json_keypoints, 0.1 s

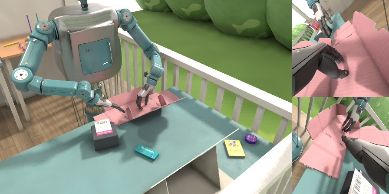R 414 -116 812, -1 -8 -100, 21 97 -8, 29, tips 55 104 74, 27 143 97, 4 153 101. L 406 142 779, 1 -4 -100, -26 97 -4, 36, tips 15 -21 125, 21 -72 125, 4 -72 125. Base. Camera 1408 -536 1628, -69 48 -55, 58 81 -2
{"right": {"points": [415.0, -106.1, 931.9, 408.8, -140.4, 814.4, 419.4, -92.2, 810.2], "thumb": [55.2, 103.8, 74.3], "index": [26.7, 143.4, 96.5], "middle": [3.6, 153.1, 101.4]}, "left": {"points": [405.4, 146.9, 898.6, 399.3, 169.3, 777.6, 413.6, 115.4, 779.8], "thumb": [15.2, -21.3, 124.5], "index": [21.2, -72.1, 125.2], "middle": [4.1, -72.3, 125.0]}, "base": [0.0, 0.0, 0.000]}

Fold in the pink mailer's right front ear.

{"right": {"points": [369.6, -156.5, 922.2, 365.2, -176.7, 801.4, 375.0, -127.8, 803.2], "thumb": [54.5, 103.7, 74.4], "index": [27.2, 143.8, 96.1], "middle": [3.9, 152.5, 101.9]}, "left": {"points": [403.6, 148.2, 890.7, 397.3, 170.0, 769.6, 411.6, 115.4, 772.2], "thumb": [14.5, -21.2, 124.6], "index": [21.2, -72.4, 125.2], "middle": [4.0, -72.6, 125.1]}, "base": [0.0, 0.1, 0.000]}
